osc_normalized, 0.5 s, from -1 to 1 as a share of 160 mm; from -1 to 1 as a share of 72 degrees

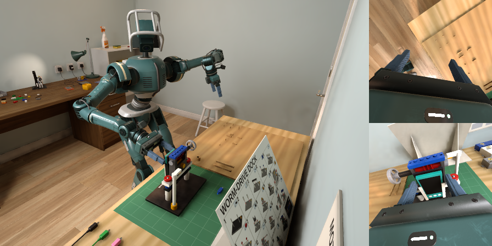R 691 -368 152, 92 26 -28, 27 -96 -1, 72. L 423 254 221, 17 29 -94, 86 -50 0, 100. Base. Camera 1258 -836 637, -65 63 -42, 69 72 3

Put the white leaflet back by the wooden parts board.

[-0.139, -0.034, 0.043, 0.000, 0.000, 0.000, -0.30, 0.000, 0.000, 0.000, 0.000, 0.000, 0.000, -0.81, 0.000, 0.000, 0.000]
